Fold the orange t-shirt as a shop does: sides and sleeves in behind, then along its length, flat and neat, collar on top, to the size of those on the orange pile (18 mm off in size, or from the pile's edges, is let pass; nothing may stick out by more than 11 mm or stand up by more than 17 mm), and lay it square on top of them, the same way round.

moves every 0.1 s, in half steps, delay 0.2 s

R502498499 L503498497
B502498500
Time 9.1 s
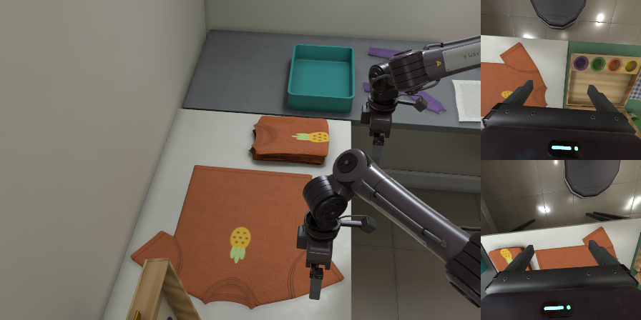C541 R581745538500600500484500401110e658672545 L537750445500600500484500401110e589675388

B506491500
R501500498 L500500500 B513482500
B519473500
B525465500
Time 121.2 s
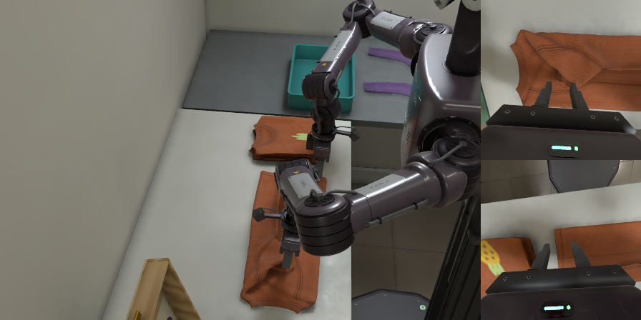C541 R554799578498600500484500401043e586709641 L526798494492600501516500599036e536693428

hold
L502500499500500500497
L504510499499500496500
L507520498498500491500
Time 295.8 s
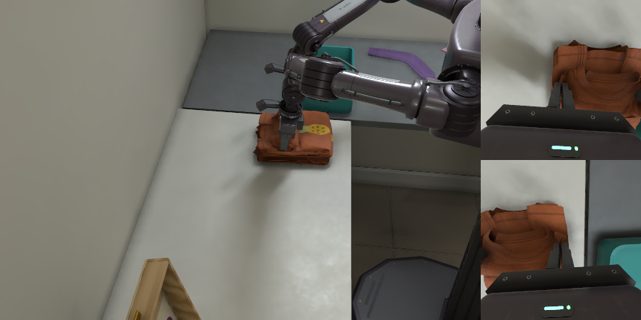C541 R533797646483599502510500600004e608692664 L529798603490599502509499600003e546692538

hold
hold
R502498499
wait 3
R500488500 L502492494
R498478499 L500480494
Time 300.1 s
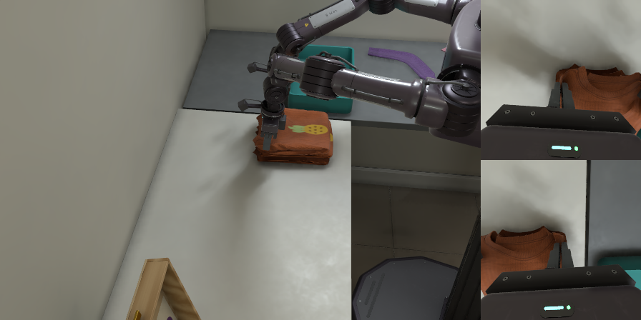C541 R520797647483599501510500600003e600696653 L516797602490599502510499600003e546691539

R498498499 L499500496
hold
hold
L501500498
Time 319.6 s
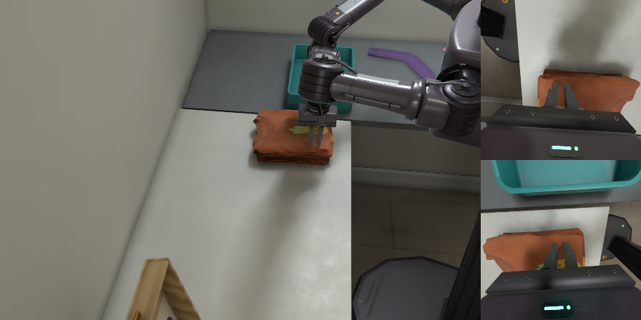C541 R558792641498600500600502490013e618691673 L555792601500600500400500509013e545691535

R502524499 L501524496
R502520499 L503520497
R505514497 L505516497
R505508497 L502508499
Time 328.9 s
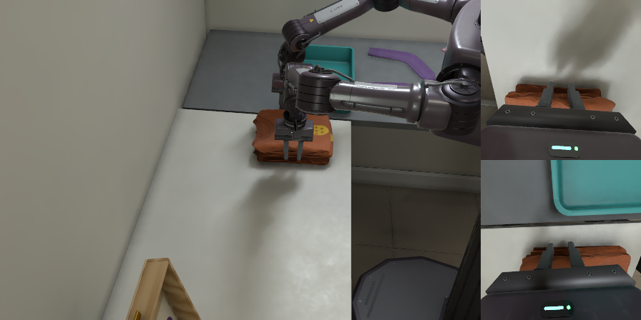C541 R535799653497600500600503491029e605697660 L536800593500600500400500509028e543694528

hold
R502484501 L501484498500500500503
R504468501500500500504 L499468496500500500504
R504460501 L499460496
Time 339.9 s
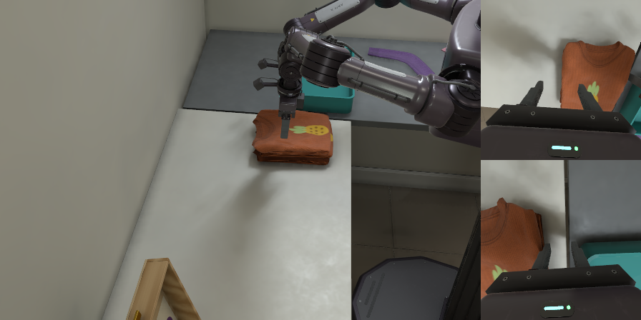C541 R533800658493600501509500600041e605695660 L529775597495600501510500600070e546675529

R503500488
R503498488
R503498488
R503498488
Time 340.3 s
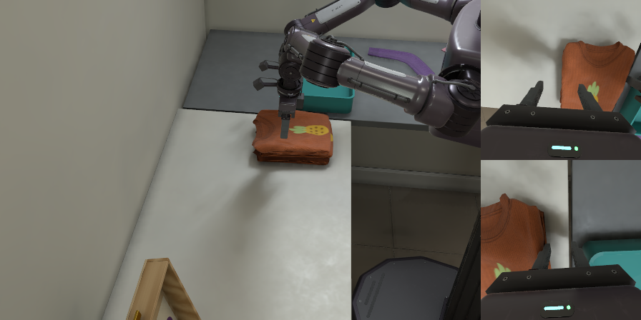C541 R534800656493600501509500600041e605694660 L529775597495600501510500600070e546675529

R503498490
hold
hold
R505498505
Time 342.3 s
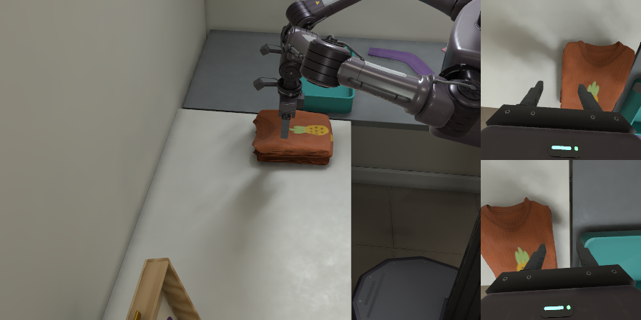C541 R534783653494600501509500600067e608685663 L529775597495600501510500600070e546675529

R503470482e492482485
hold
hold
hold
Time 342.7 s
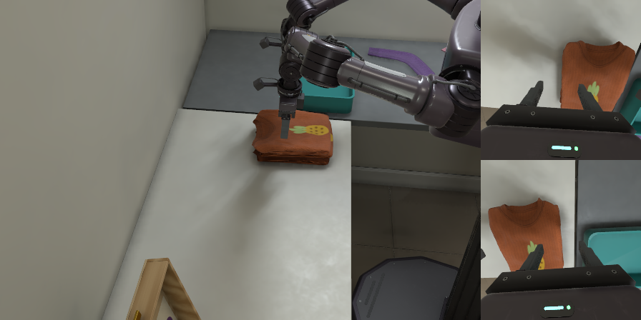C541 R534775648494600500509500600071e608679662 L529775597495600501510500600070e546675529

hold
R504488501501500502504 L504488495501500504505
R506476502500500506511 L505476491500500506512
R508466502502500509500 L505466489502500509500
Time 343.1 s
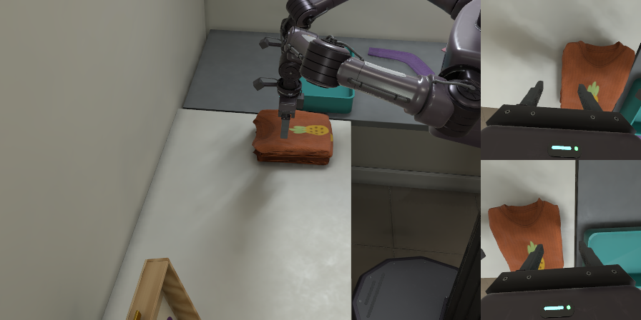C541 R534775649494600500509500600071e608679661 L529775597495600501510500600070e546676529

R507462504502500509516 L503462488501500511520
R505458504501500511500 L504458486501500511500
R505456505501500513508 L504456486501498513518
R507454506501500513500 L504456485501500513500
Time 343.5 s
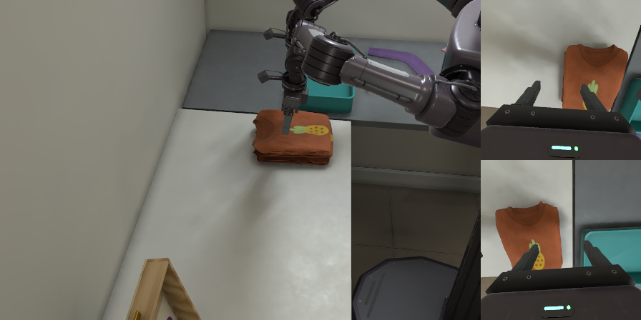C541 R535767649488599501509500600091e612676665 L530767595488599501510500600088e546671526

R507454504501500513507 L504456485501500511507
R507458504501500511500 L504456486501500511500
R505462504501500511505 L504460486501500511504
R504466501500500508500 L503468490500500508500e511474497
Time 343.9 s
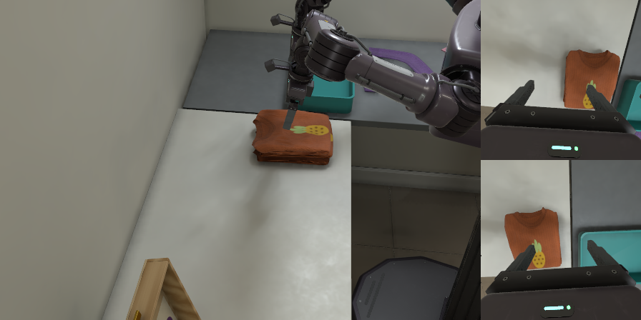C541 R536758651478598502509500600106e620671670 L530758592479598503509499600106e547666521

R504472501500500506500 L502474492500500506500e515472500
R504486501 L504484495501500504500
hold
R501498498
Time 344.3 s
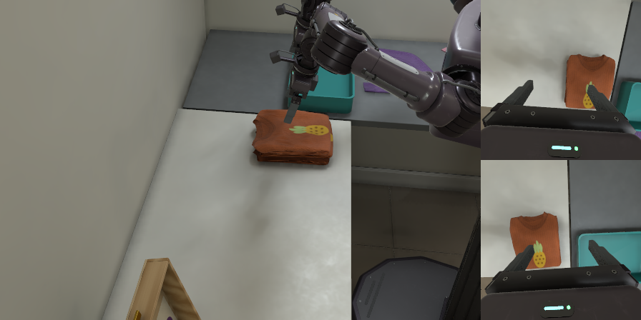C541 R537751652473596502509500600110e625669673 L530751590473596503510500600110e550660519

hold
hold
hold
hold
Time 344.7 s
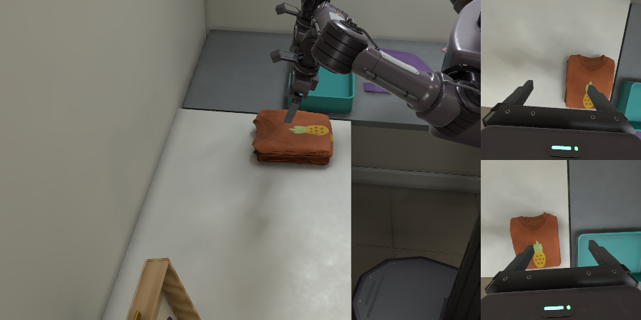C541 R536751652473596502509500600110e625669673 L530751590473596503510500600110e550659519

hold
hold
hold
hold
hold
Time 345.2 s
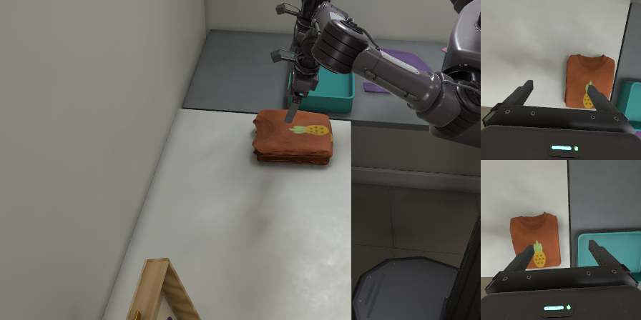C541 R537751652473596502509500600110e625669673 L531751590473596503510500600110e550659519

hold
hold
hold
hold
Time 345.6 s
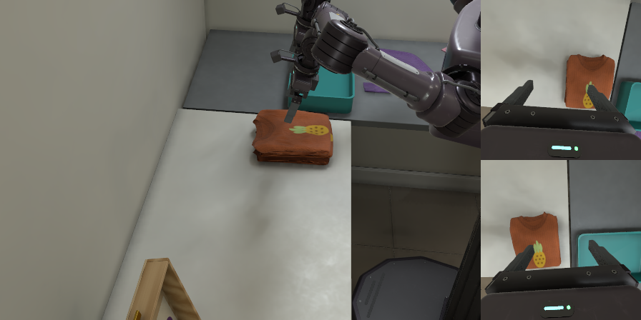C541 R537751652473596502509500600110e625669673 L531751590473596503510500600110e550659519

L502498499
done
